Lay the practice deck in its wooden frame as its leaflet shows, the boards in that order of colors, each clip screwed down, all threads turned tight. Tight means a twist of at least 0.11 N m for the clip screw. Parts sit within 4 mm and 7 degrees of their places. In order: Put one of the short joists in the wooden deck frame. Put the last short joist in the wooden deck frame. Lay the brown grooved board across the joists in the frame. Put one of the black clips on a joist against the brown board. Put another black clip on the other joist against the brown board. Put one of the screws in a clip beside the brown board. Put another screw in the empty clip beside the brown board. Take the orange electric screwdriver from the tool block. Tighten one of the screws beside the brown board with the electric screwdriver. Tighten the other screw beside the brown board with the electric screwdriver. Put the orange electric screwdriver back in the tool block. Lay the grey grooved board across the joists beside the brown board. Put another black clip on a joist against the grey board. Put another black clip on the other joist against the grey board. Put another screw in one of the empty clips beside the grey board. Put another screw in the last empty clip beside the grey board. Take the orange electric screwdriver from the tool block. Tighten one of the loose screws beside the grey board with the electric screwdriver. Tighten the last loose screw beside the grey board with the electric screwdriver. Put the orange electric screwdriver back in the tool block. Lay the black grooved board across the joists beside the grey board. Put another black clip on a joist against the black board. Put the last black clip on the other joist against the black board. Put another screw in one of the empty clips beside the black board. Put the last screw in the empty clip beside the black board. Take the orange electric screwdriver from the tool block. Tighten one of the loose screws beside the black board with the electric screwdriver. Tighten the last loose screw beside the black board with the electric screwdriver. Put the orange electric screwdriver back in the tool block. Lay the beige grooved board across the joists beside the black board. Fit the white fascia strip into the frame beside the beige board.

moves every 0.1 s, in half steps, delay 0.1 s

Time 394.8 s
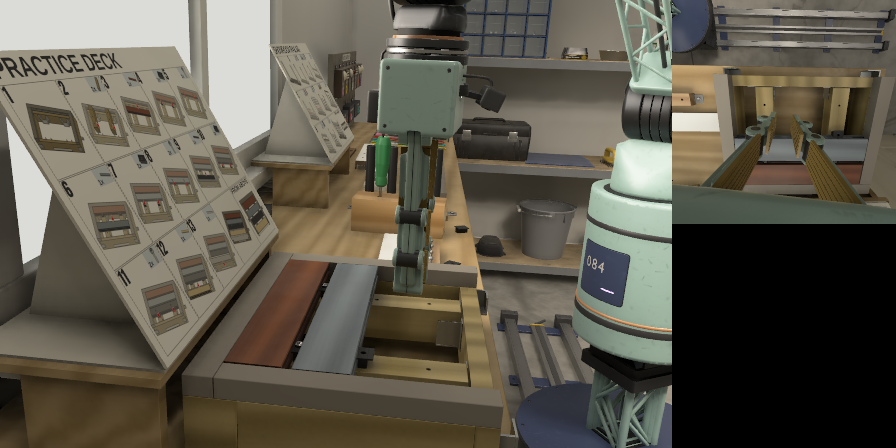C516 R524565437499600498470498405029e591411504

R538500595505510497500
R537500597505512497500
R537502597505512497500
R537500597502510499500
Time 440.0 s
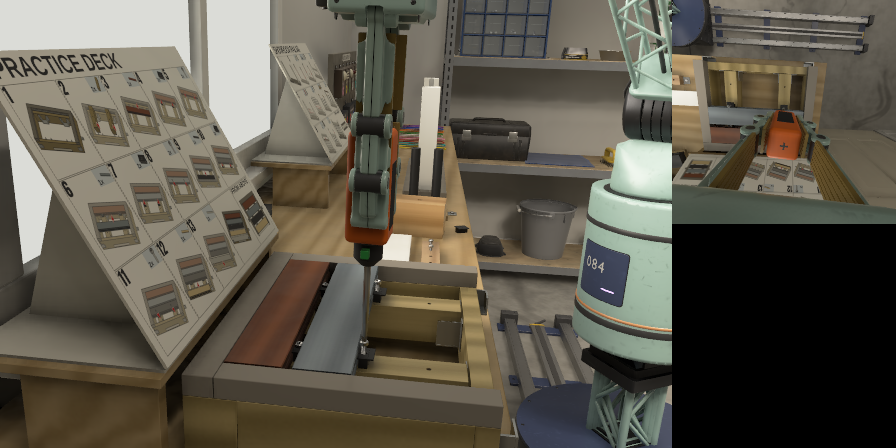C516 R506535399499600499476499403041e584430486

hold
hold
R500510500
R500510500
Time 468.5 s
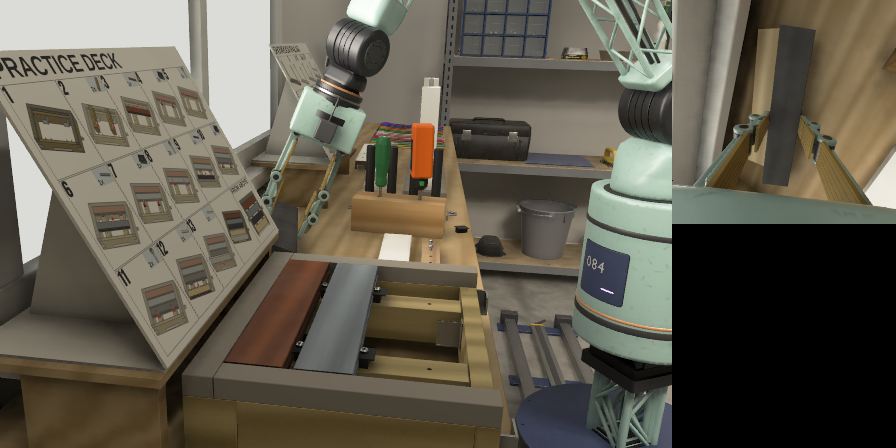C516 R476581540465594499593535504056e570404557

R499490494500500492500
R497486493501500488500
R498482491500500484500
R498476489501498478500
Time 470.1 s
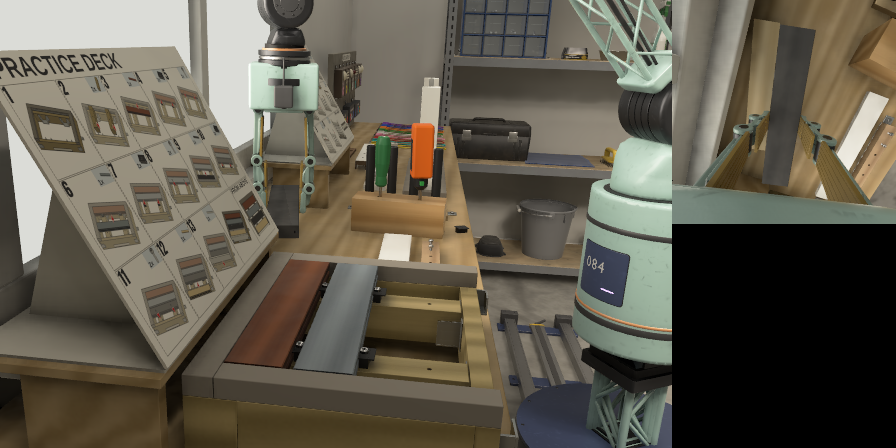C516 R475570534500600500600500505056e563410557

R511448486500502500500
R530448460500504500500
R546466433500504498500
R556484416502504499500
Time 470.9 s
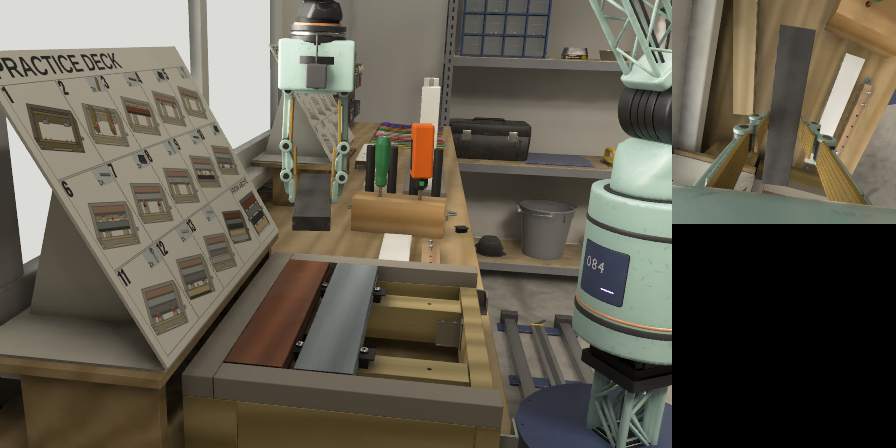C516 R494560507499600501600501499056e579401543

R559500411496504499500
R556498408499504498500
R550498407499504498500
R544498406499504498500
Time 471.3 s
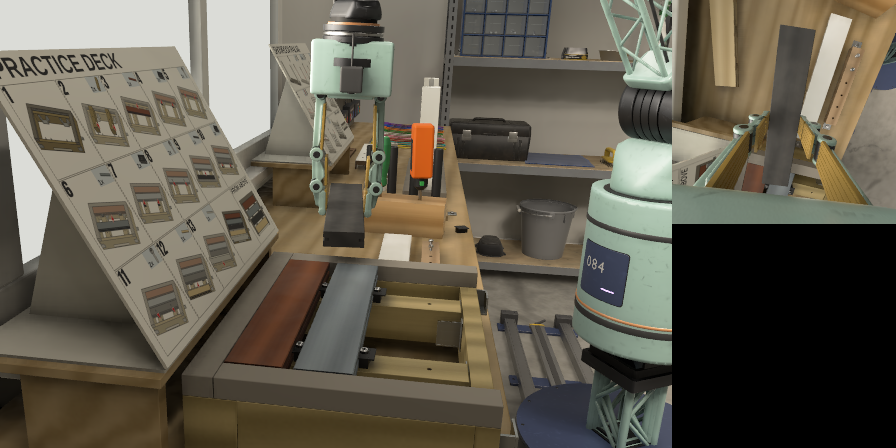C516 R506560487499600501600501495056e585400532

R539498402497504497500
R530500398497504497500
R522500396498504500500
R518498395498504500500
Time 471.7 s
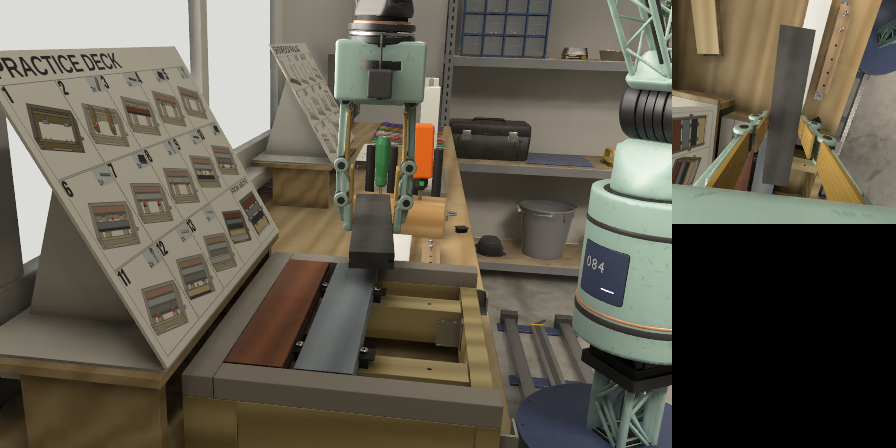C516 R513560467500600501600500492056e588404521

R515498393496504499500
R513498392496504499500
R513496392496504501500
R513498392496504501500
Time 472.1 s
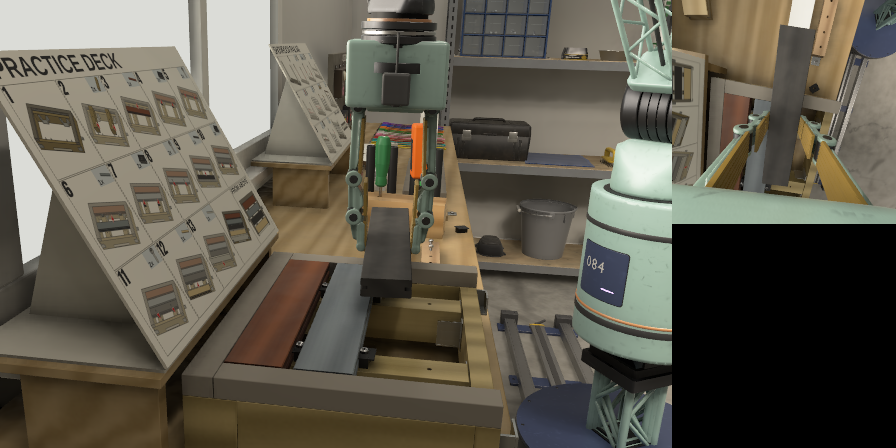C516 R517559441500600502599500489056e589410508

R512500394496504501500
R510502402498504501500
R511506416498504501500
R507512444
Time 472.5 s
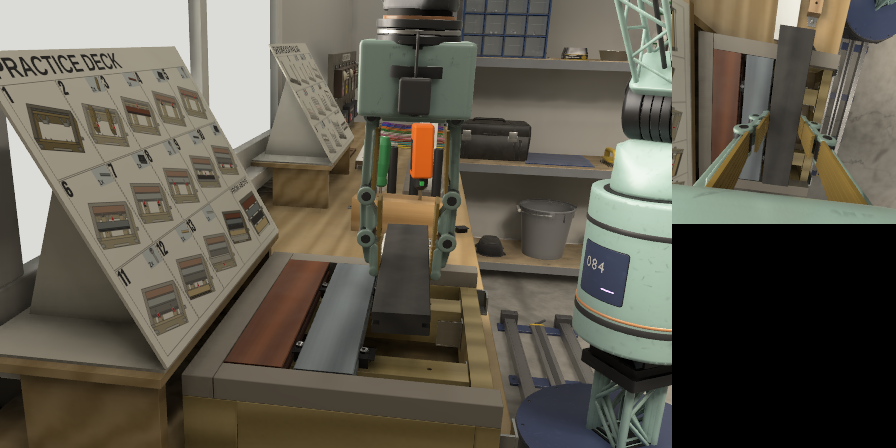C516 R519560420500600502599500485056e589419495

R503520468
R501518488
R499514498
R497506503
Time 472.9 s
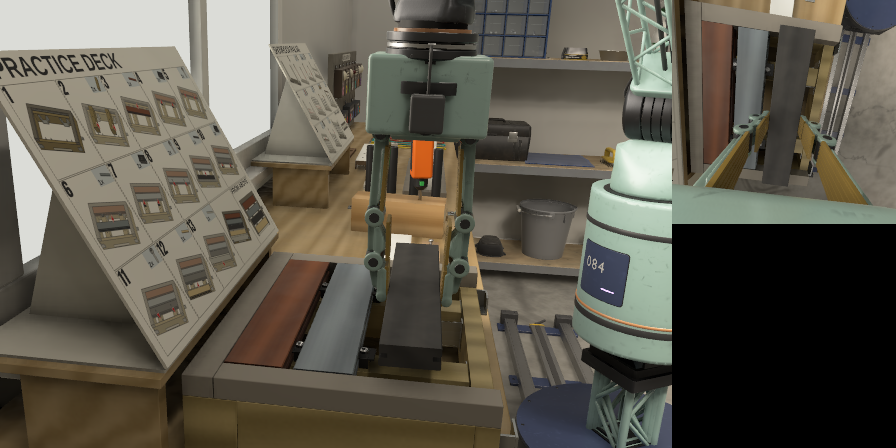C516 R520564415500600500599500485056e589422492

R500500502
hold
R500498500
hold
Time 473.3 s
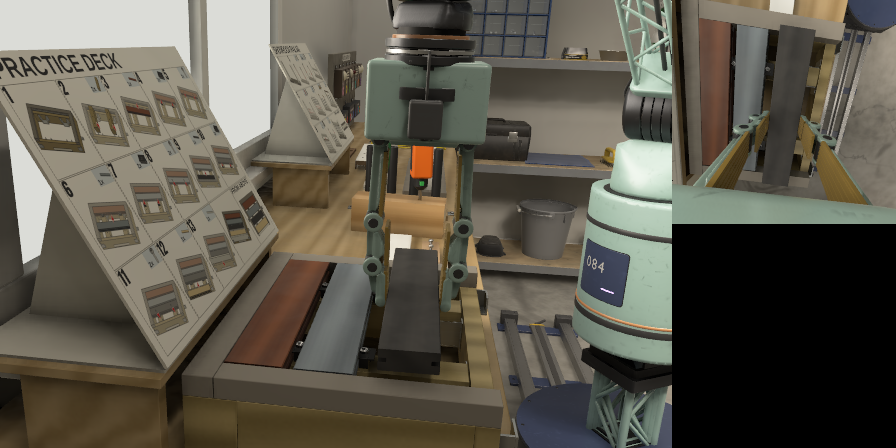C516 R520564416500600500599500485056e588422492

R500504502
R500508502500502500500
R500516500
R500520500
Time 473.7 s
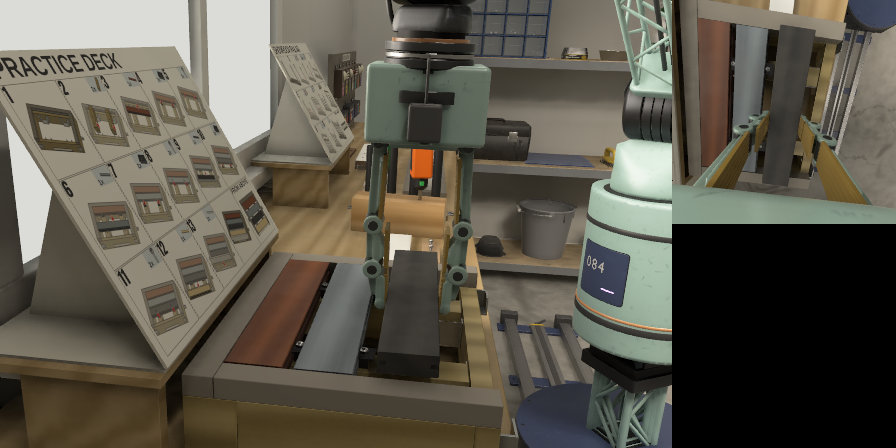C516 R520566416500600500599500484056e588423492

R500524500
R502520500
R502514500
R500512500500500500510
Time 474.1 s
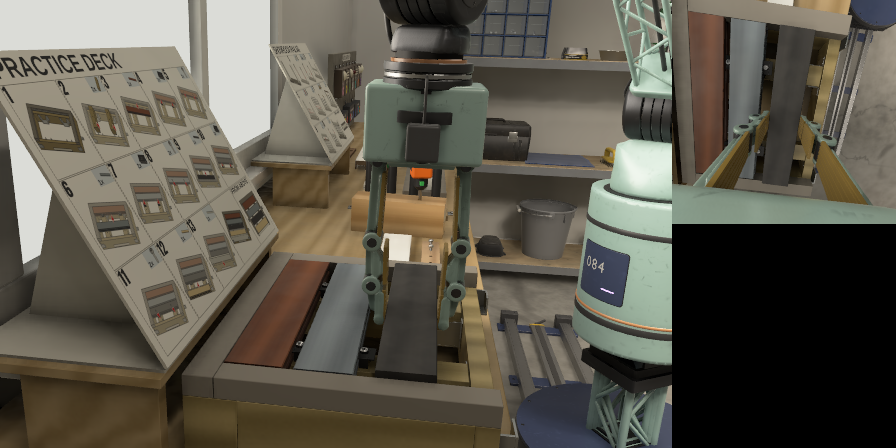C516 R520571416500600500599500484056e587424491

R500506500500500500508
hold
hold
hold
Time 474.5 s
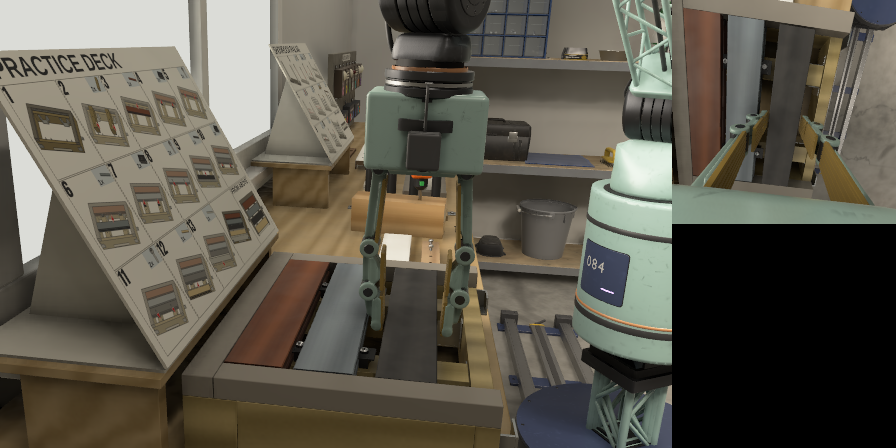C516 R520572416500600500599500484064e587425490

R500496502501500504500
R503492505502500511500
R506486508503500521500
R506484510504500528500
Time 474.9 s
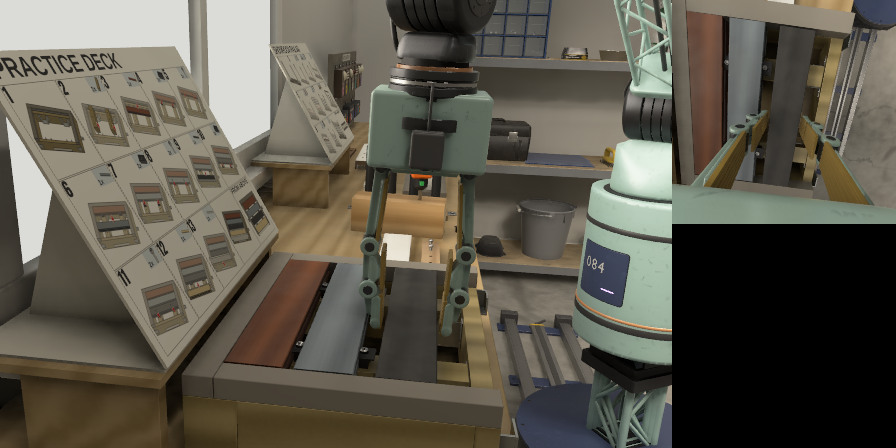C516 R520571417494600501599506484064e591421491

R501484506503498523500
R490490506503500515500
R485496505502500509500
R485500503
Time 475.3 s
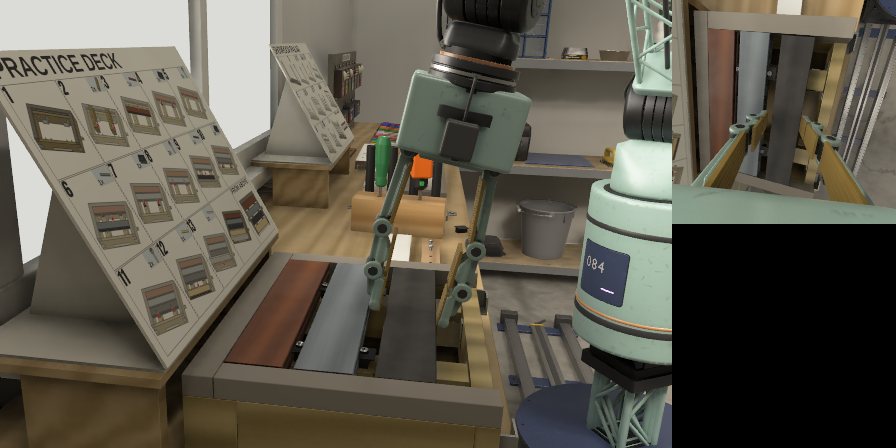C516 R519568418480598503597520485064e596417491

R487500501
R492500500
hold
hold
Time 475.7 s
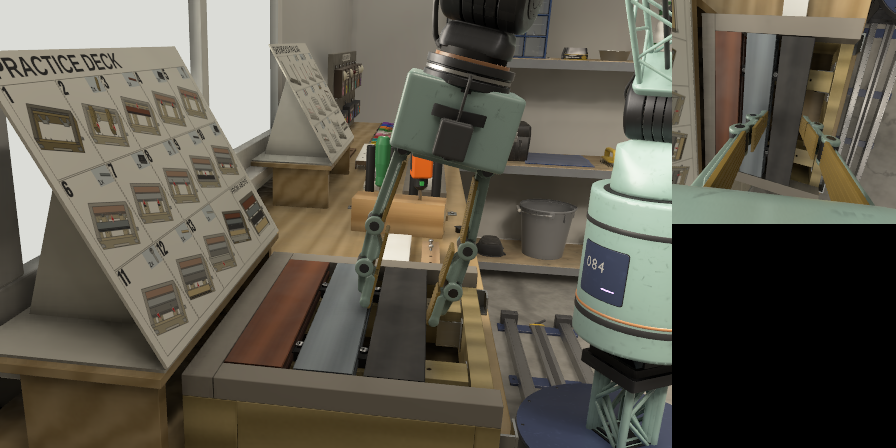C516 R517568418480598503597521485065e595418491

hold
R502490500
R507478504500502500500
R514464520500506500500
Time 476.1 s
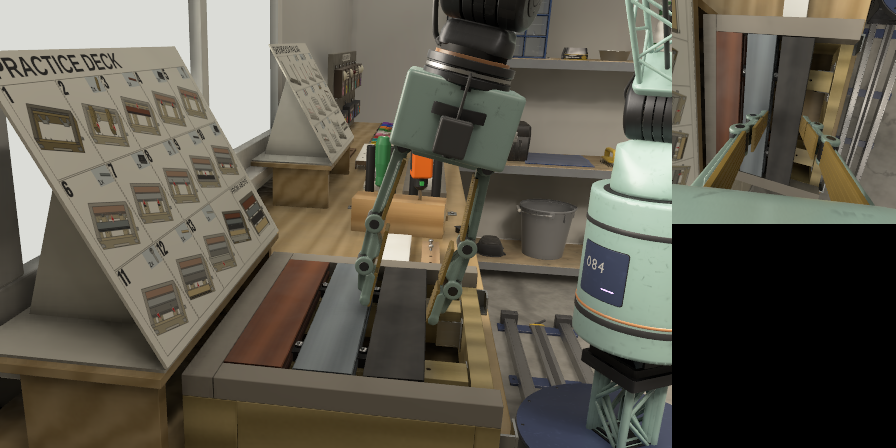C516 R518565419479598503596521484064e596416492

R517462541499510498500
R527474570497518497500
R535494590497524495500
R539504599499528494500
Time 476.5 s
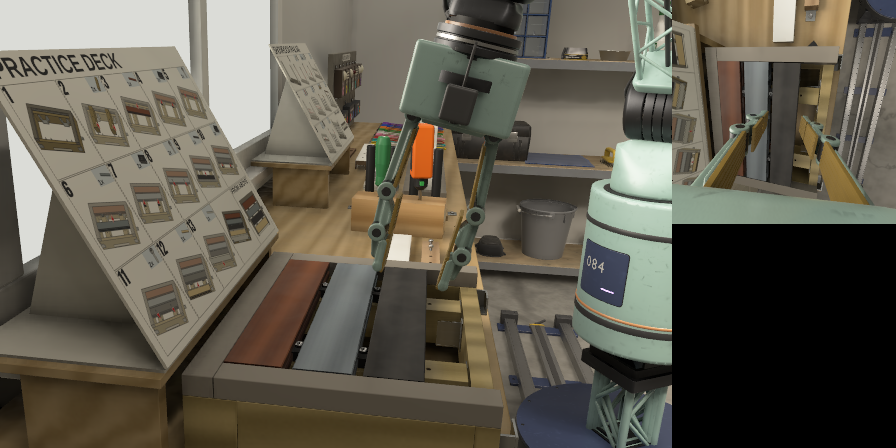C516 R525561435481598503593519470064e601407502

R536506601499528494466
R538506601499528494500
R540506604499528494500
R538506603499528494500
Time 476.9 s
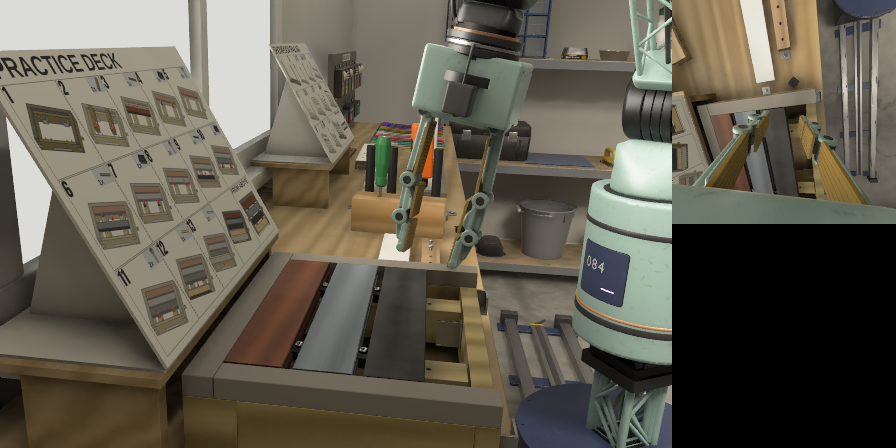C516 R532562454484599503587515453044e604398514

R538506603500528492500
R538506603500528492500
R538506601499526494500
R540506602499526494500
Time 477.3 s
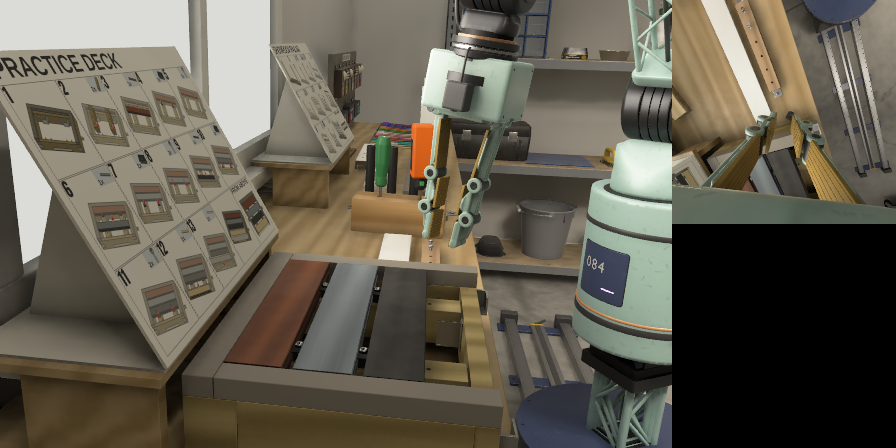C516 R541564477488599503576511436030e607390526

R538506601500528492500
R536506603500528492500
R538506603499528494500
R538506601501528494500
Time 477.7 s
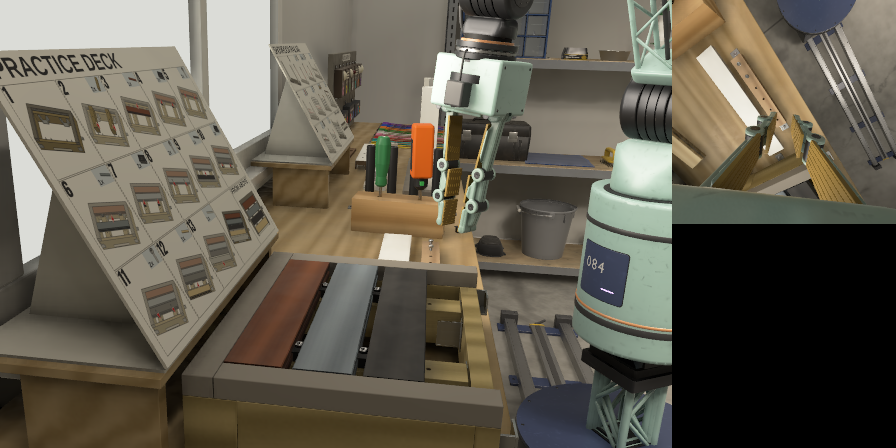C516 R549565499493600501561506421030e610385539

R538506601501528494500
R538506601501526494500
R538506601499526494500
R537506599500526492500
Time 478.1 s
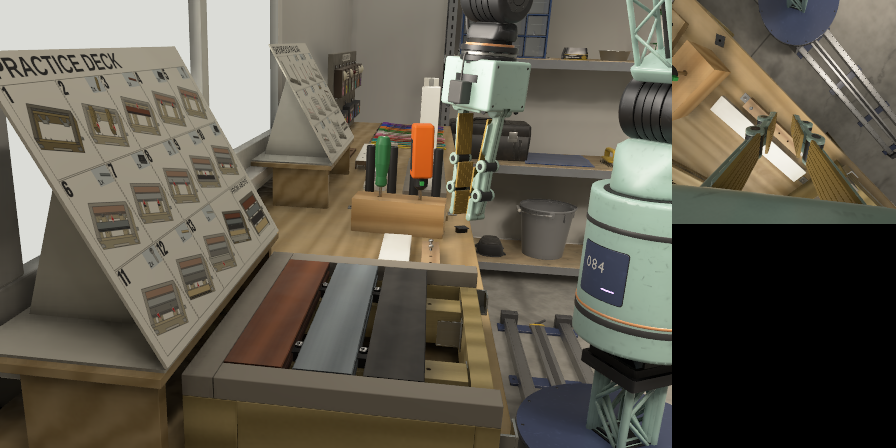C516 R558566521496600500544501410030e613381551

R535506596501526494500
R528504574503520495500
R518502547503514497500
R507502522
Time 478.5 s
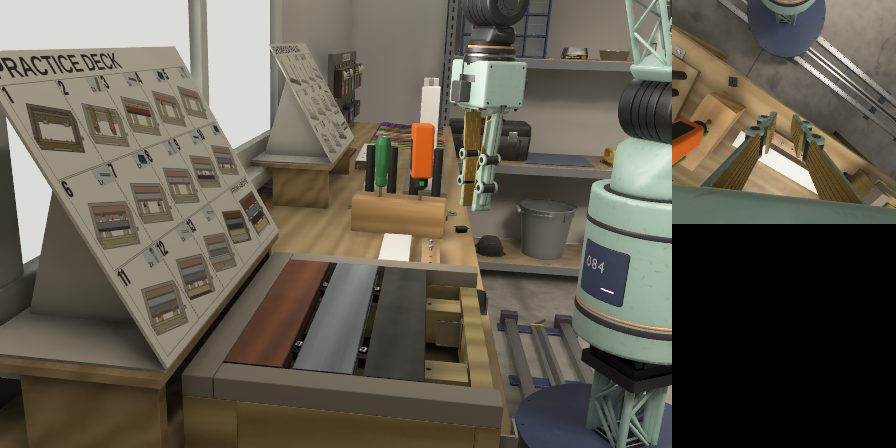C516 R564567537499600498529498404030e615378560

hold
hold
R500500500
B499499500
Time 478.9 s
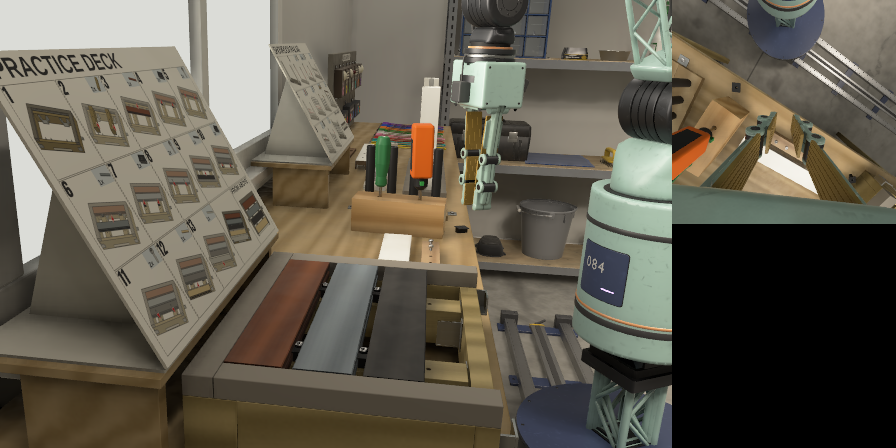C516 R564567538500600500529500404030e615378560

B496492500
B489480500
B481467499
B476457499
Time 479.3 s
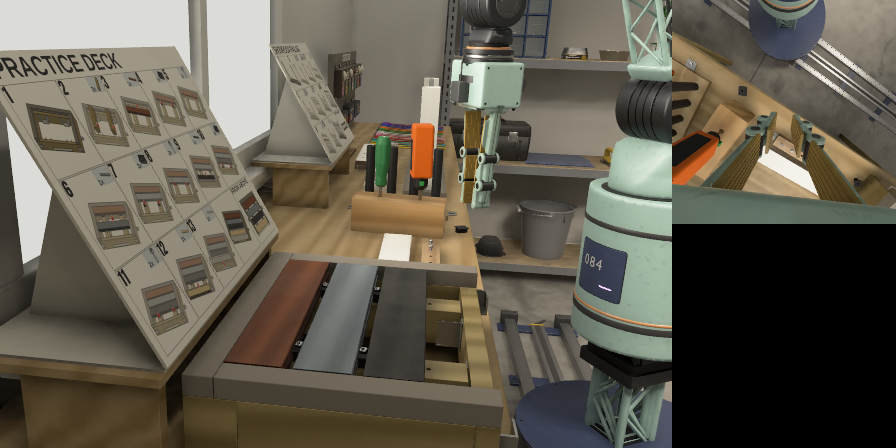C516 R566567547500600501529501404030e616378568

B473452500
B474454500
B478461500
B484471500
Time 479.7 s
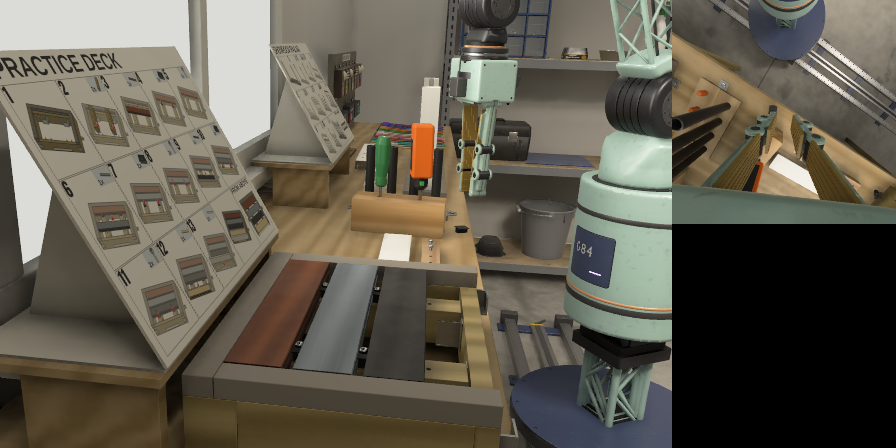C516 R569567570500600500529500404030e620378591

B492485500
hold
hold
hold
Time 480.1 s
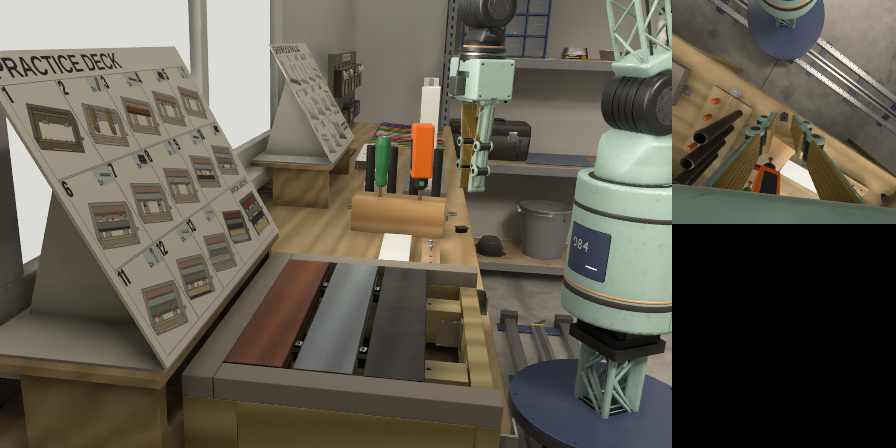C516 R569567574500600500529500404030e620378595

hold
hold
R504502501
R523518505
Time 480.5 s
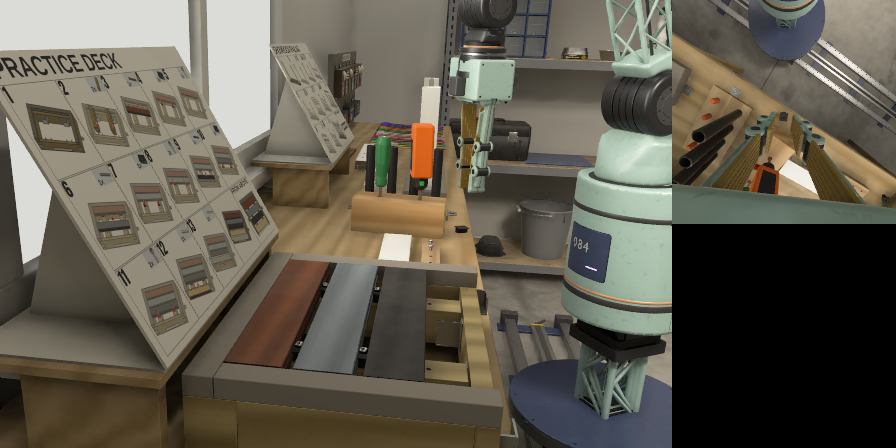C516 R570568574500600500529500404030e620378595

R537536509
R510546502
R475546492
R469542491
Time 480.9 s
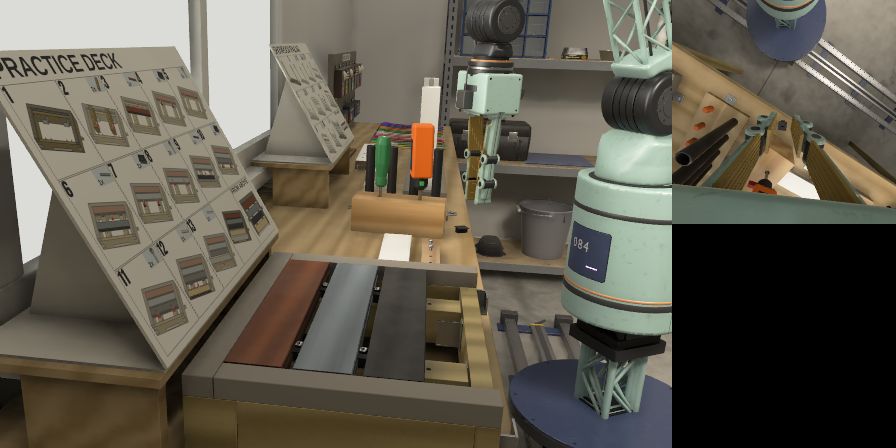C516 R570578574500600500529500404030e612382591

R487532495
R498520500
R500514500
R500506500
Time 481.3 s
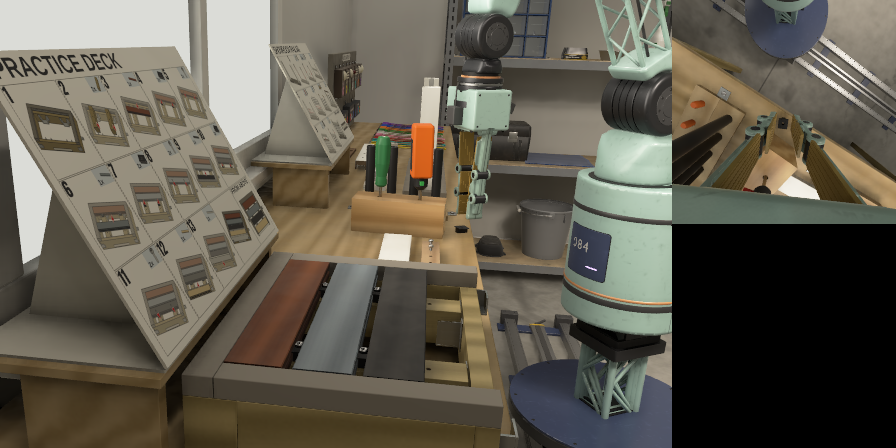C516 R570582573500600500529500404030e605386588

R500502500
hold
hold
R500506500
R500514500
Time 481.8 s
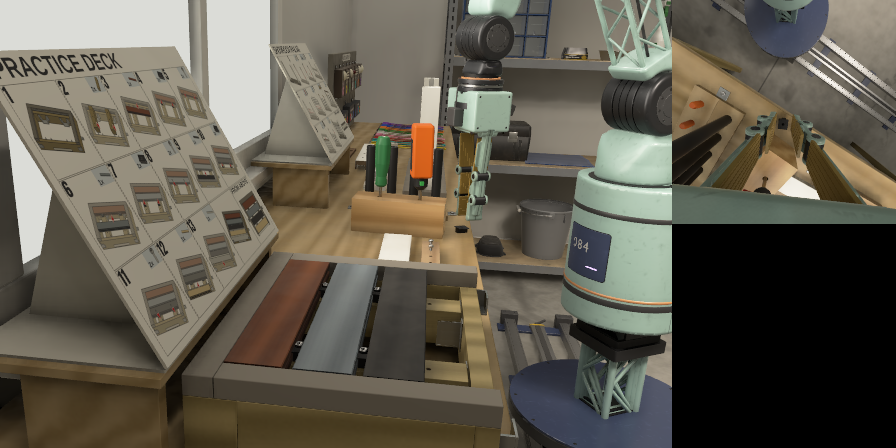C516 R570583573500600500529500404030e604386588

R498522500500498500500
R498526500
R498524500
R500518500
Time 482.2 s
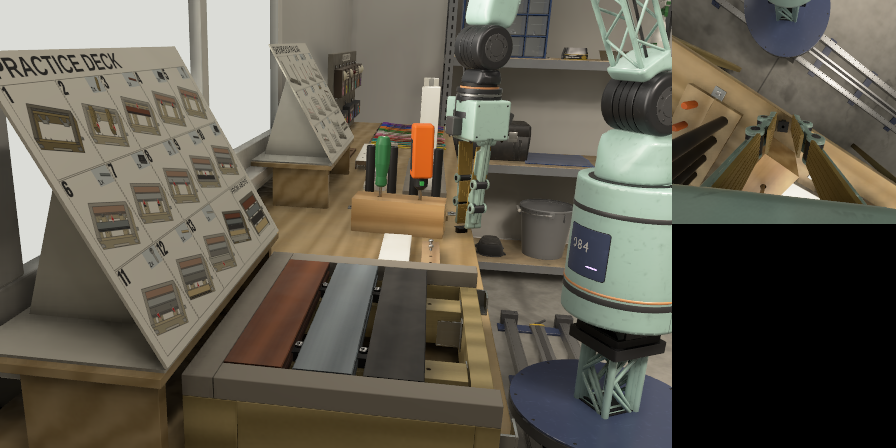C516 R569588573500600500529500404030e599390586

R500512500
R500508500
hold
hold
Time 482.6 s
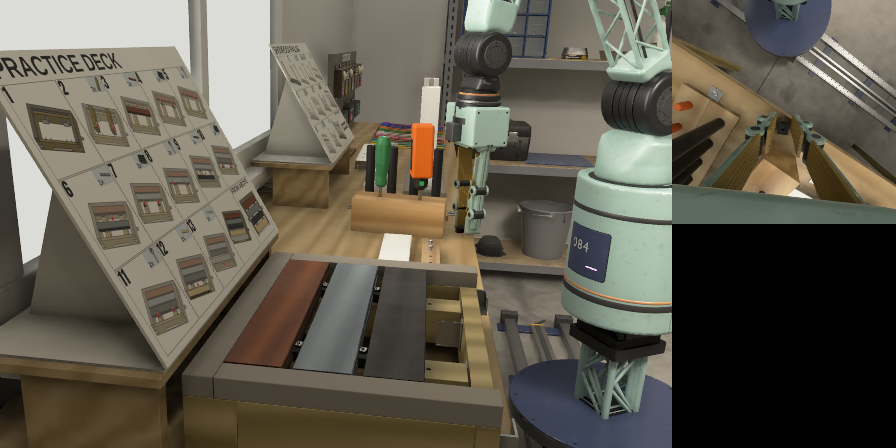C516 R569590573500600500529500404030e597391585

hold
R500500500500500500470
hold
hold
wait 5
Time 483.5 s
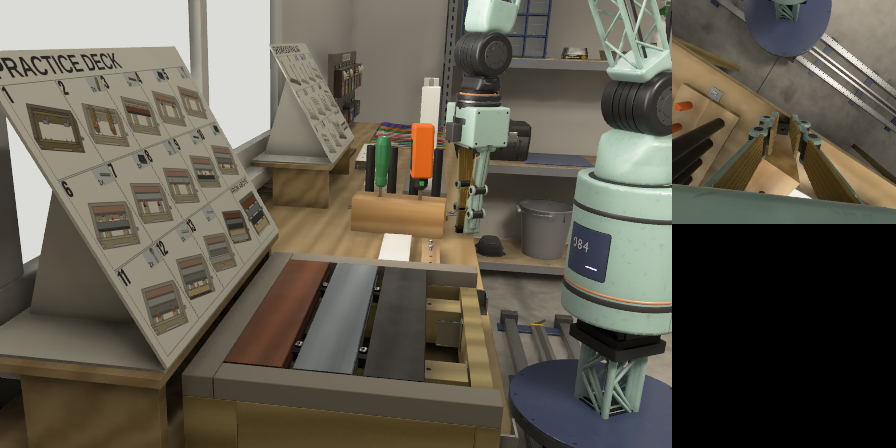C516 R569590573500600500529500404020e597391585

hold
hold
R500482500
R500464500500502500500
R500448500500510500500
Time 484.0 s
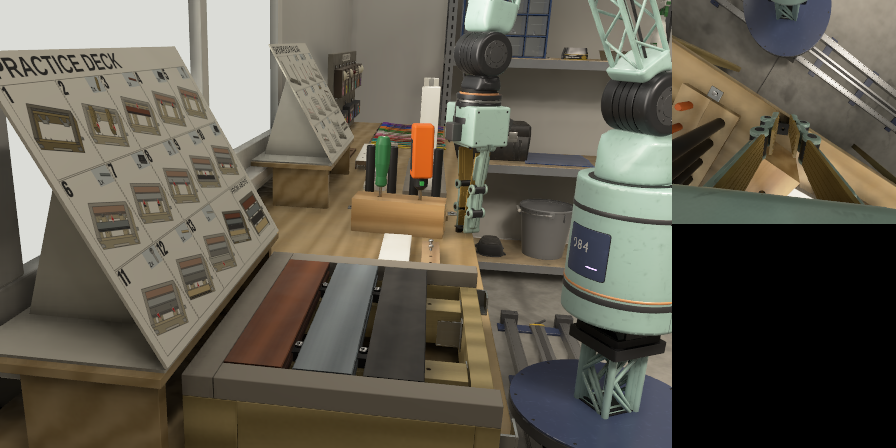C516 R569586573500600500529500404020e601388587

R499446498500520500500
R501448496500534498500
R501456494500544498500
R501462494500548498500
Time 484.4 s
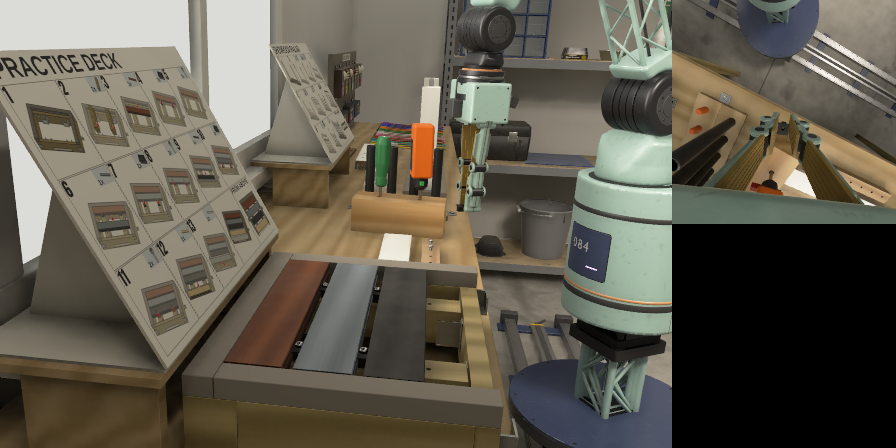C516 R569575572500600500505500400020e613382591

R501464494500546500500
R501472496500534500500
R500484498500520500500
R498494500500510500500
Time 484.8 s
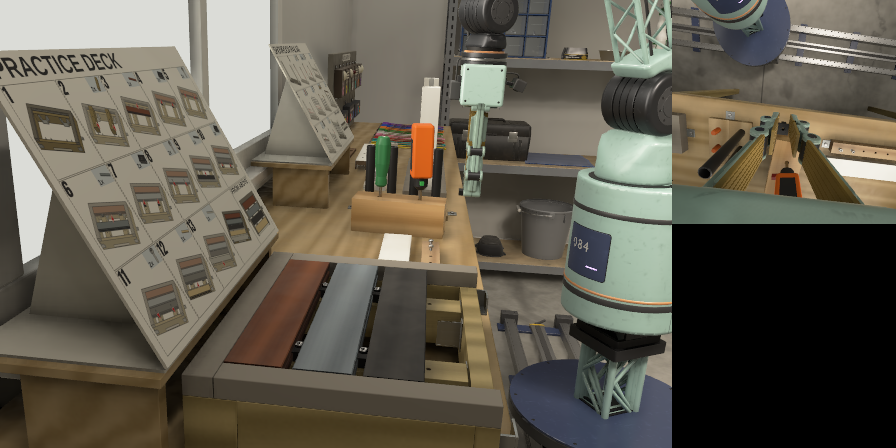C516 R569569572500600500479500402020e619379593

hold
hold
hold
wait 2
B497495500
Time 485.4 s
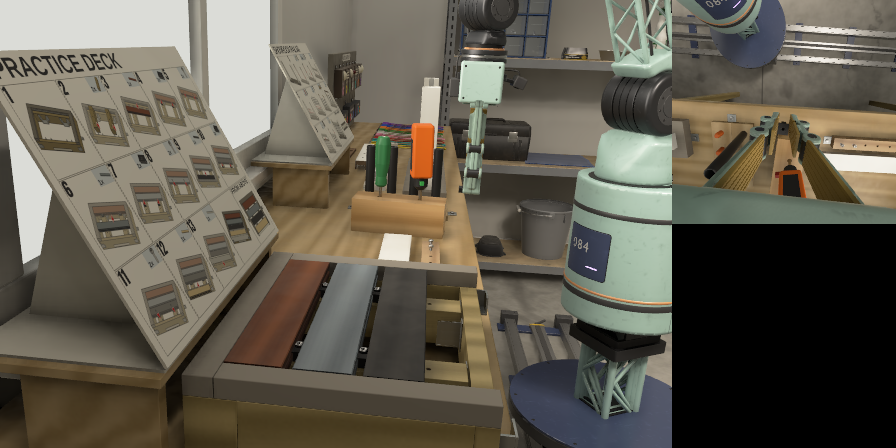C516 R569568572500600500478500403020e619379594

B493489500
R502500500498500500500 B492486500
hold
R500500500
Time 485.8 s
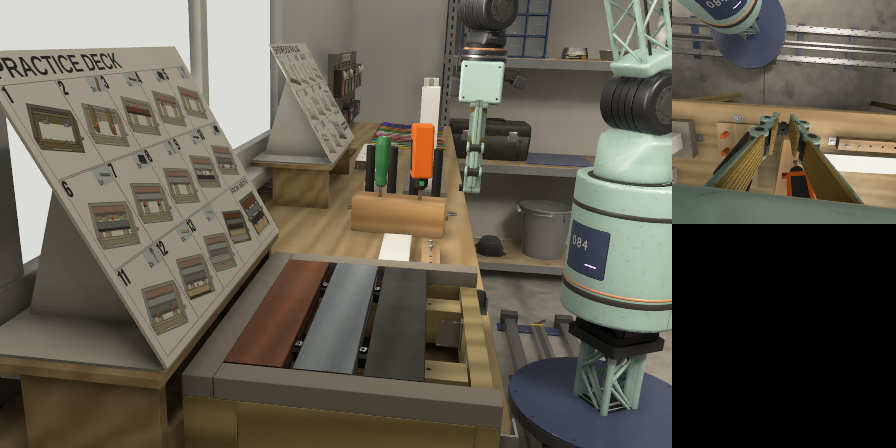C516 R570568577500600500478500403020e620379599

hold
hold
hold
hold
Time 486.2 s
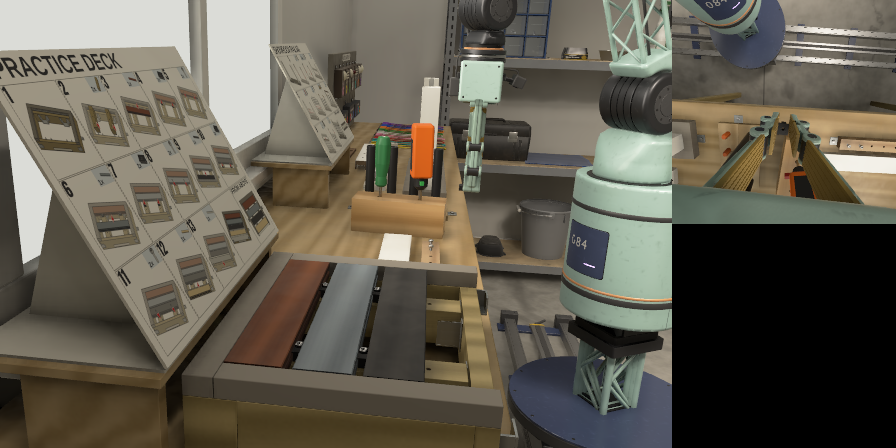C516 R570568576500600500478500403020e620379598

R500518500
R500540500
R500570502
R501586502
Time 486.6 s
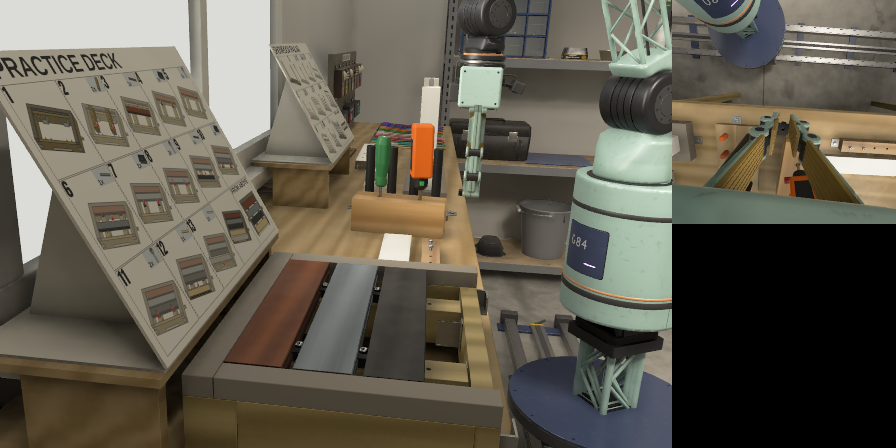C516 R570574576500600500477500403020e611383595

R500576502
R500552500
R500526500
R500512500500500500513
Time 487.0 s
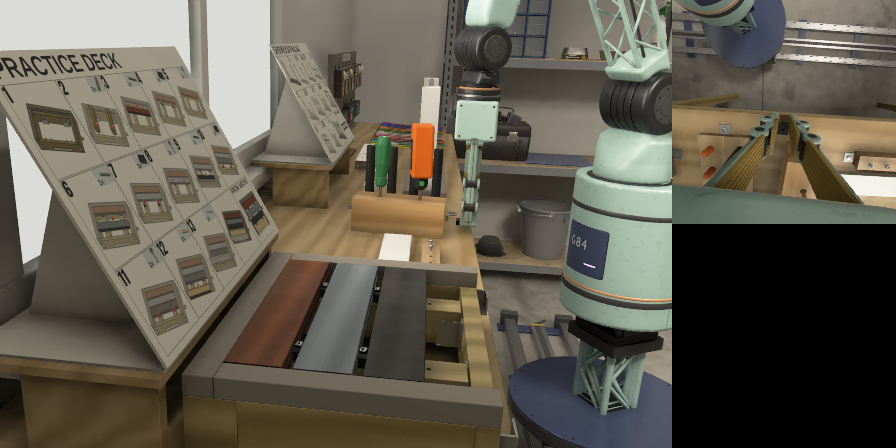C516 R570589577500600500477500403020e598391589

R500502500
hold
R500500500
hold
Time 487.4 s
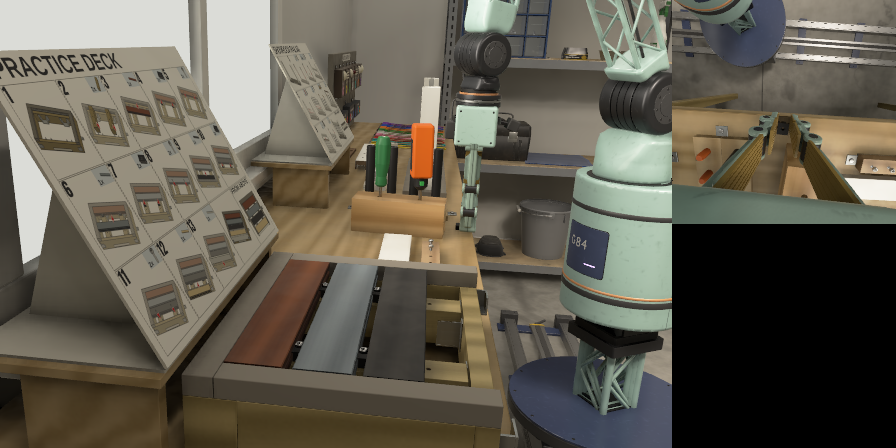C516 R570590576500600500477500403033e598391589

hold
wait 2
R500478500500494500500
R500460500500484500500
R500462502500468500500
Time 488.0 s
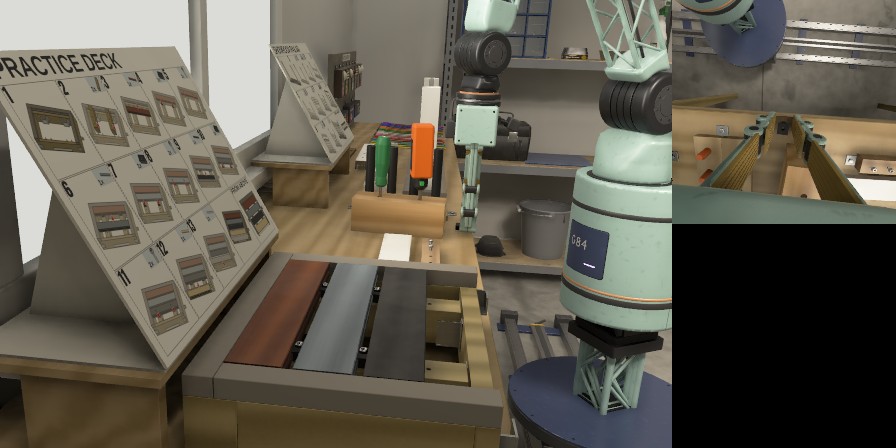C516 R570585577500600500483500401033e603388591

R498478501500452500500
R499482504500444500500
R499482504500442500500
R497484503500444500500
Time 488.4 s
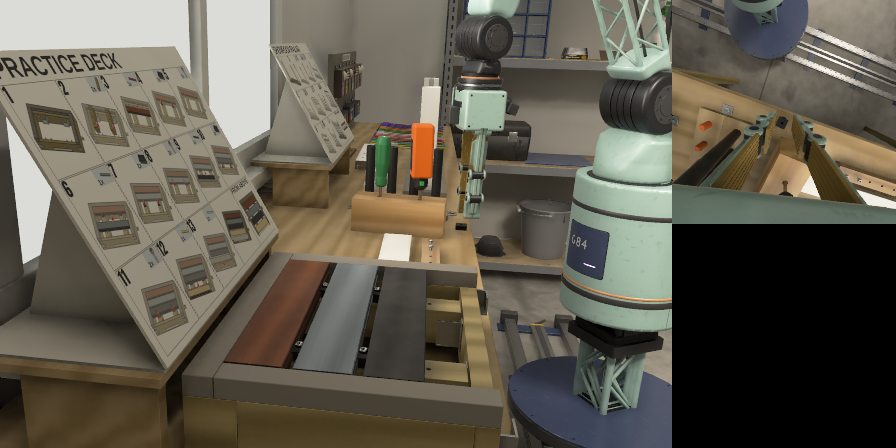C516 R570581577500600500517500401033e607385594

R500482502500444500500
R500482502502444500500
R498484501502444500500
R497484503500444500500
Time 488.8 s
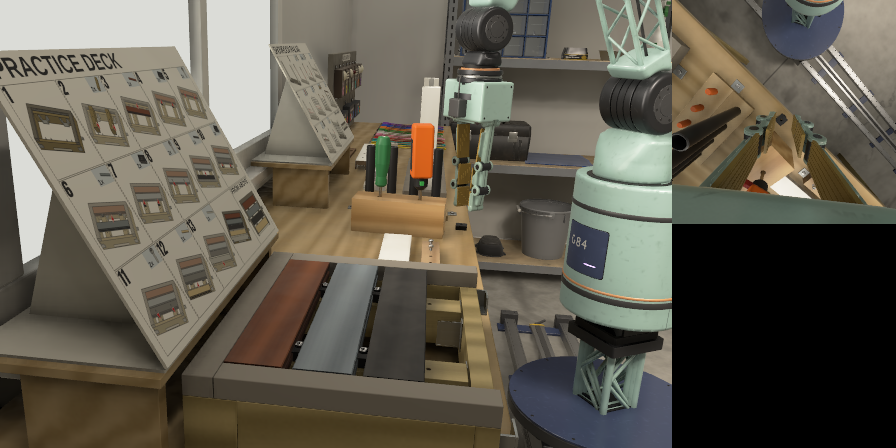C516 R570577578500600500561500421033e611383595

R497486505500444500500
R494494509500444500500
R491504510500446500500
R494512509500450498500
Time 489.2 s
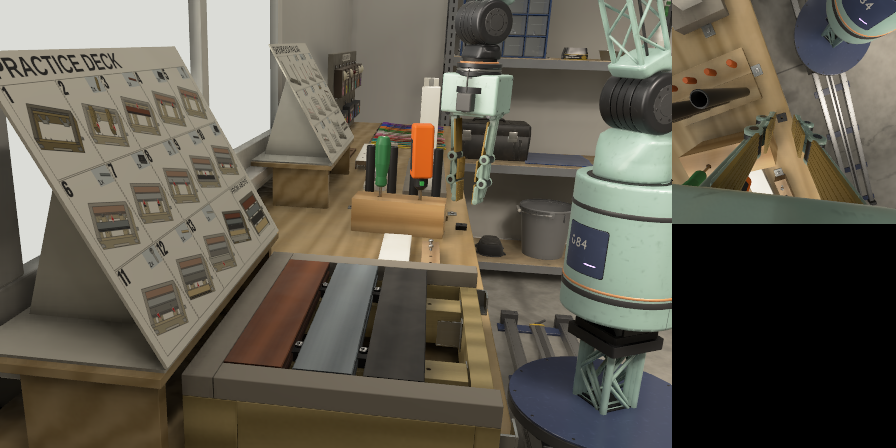C516 R568575579500600500586500449033e612382597

R497518505500456500500
R497524505502470500500
R499524504502482500500
R500522500
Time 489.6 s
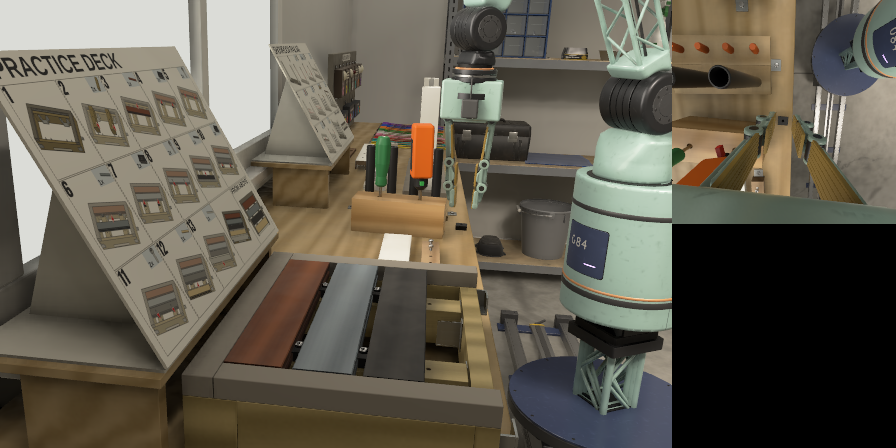C516 R568580580500600500597500477033e606385596

R500516500
hold
hold
hold
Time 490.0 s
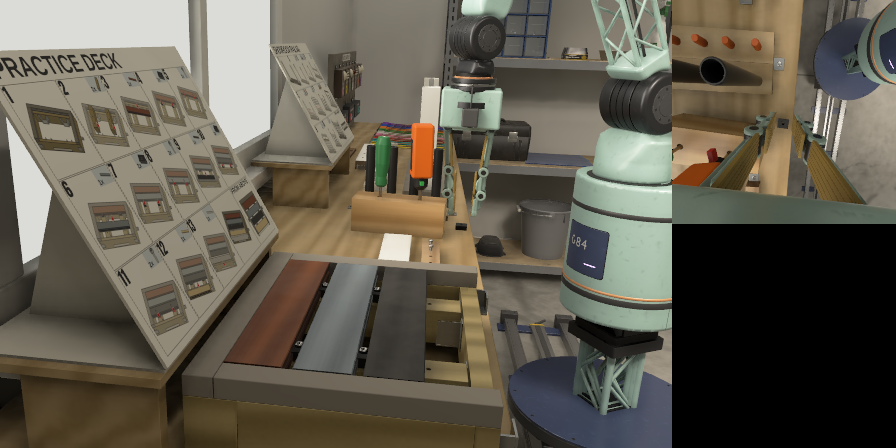C516 R568582580500600500597500477033e604386595

hold
R500506500
R500514500
R500522500
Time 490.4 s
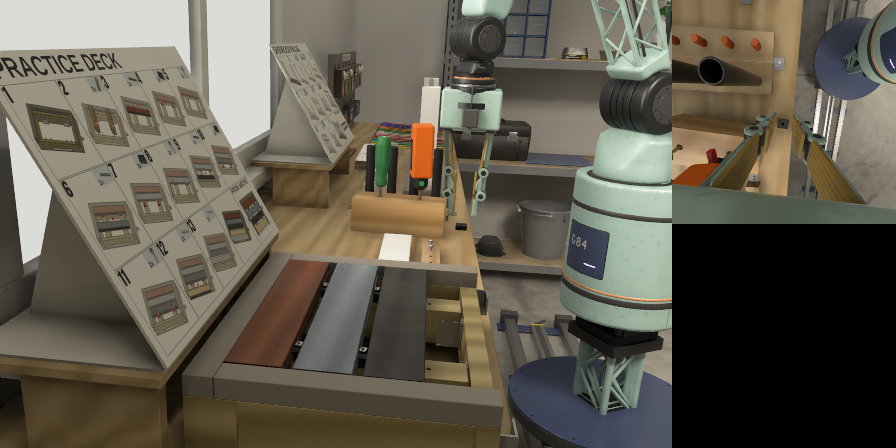C516 R568584580500600500597500477033e603387594

R500526500498500501500
R500524500
R501520502
R502512500
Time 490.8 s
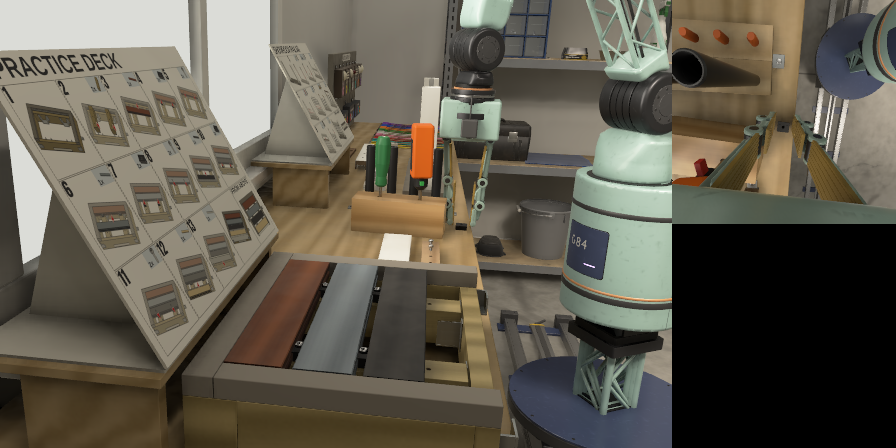C516 R568589581500600499597500477033e597390593

R500506500
hold
R498502500
hold
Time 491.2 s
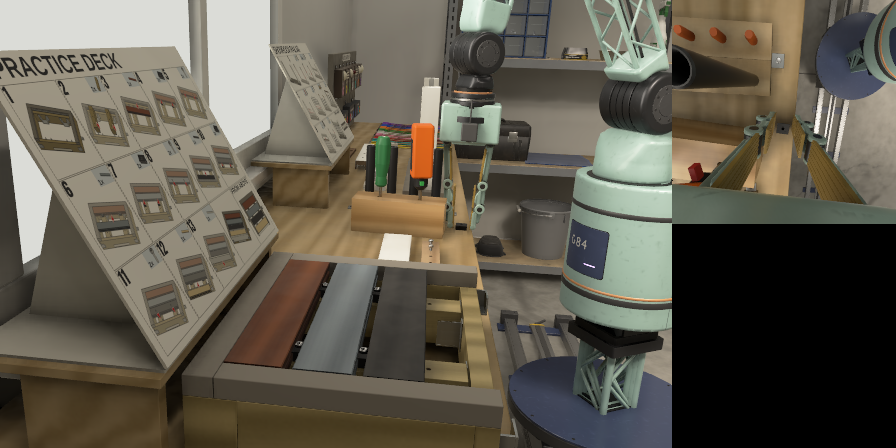C516 R568590580500600499597500477033e596391592

R500500500500500500467
hold
hold
hold
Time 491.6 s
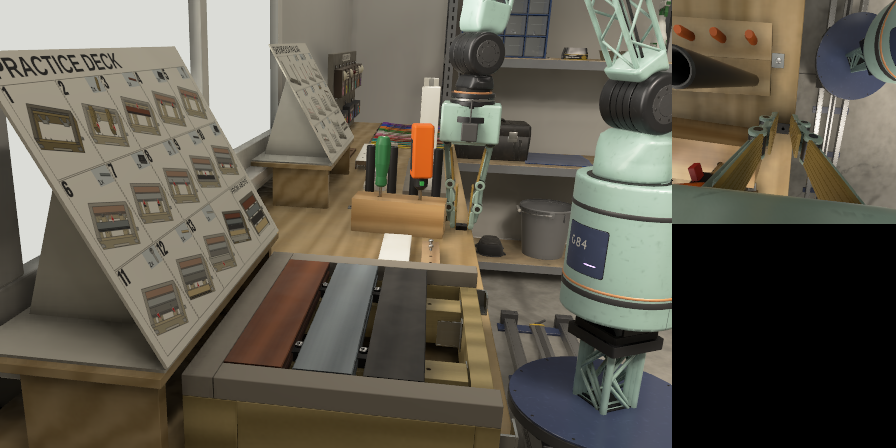C516 R568590580500600499597500477023e597391592

hold
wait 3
R500486500
R500468500
R500442500
